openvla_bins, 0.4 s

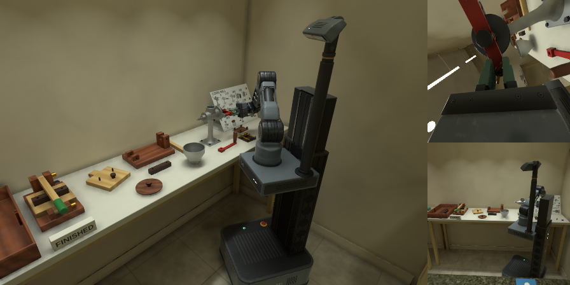R 121 -200 1660, -90 26 -35, 17 95 27, 17. Base. Camera 745, 2 -90 -44

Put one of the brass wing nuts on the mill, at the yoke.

125 129 125 128 128 128 0 128 128 128
